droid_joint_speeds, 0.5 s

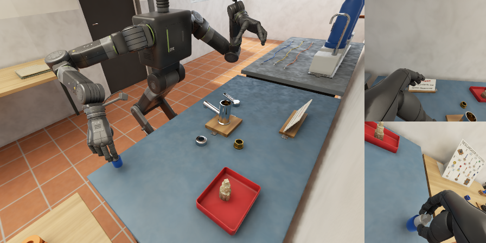R joints 109 123 -115 116 56 -52 36, 263 -592 85, 1 0 -100, 85 -53 1, 17, tips 15 30 124, 24 62 126, 6 62 124, -10 40 63, -21 39 57. L joints 42 32 -8 138 52 -95 76, 420 125 322, 21 -71 -67, -98 -18 -11, 96, tips 15 12 123, 21 -106 124, 4 -106 125, -13 -107 122, -28 -104 102. Torso joints 289. Base. Camera 762 -755 546, -54 59 -60, 77 64 -7

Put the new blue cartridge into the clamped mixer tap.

[-0.04, -0.11, 0.08, 0.19, 0.32, 0.04, -0.46, 0.98, 0.002, 0.006, -0.004, -0.001, -0.004, -0.003, 0.001, -0.003, -0.002, 0.000, 0.000, -0.009, 0.000, 0.000, -0.008, -0.01, 0.00, 0.00, 0.00, 0.00, 0.00, 0.00, 0.00, 0.000, 0.000, 0.000, 0.000, 0.000, 0.000, 0.000, 0.000, 0.000, 0.000, 0.000, 0.000, 0.000, 0.000, 0.000, 0.001, 0.000, 0.000, 0.000]
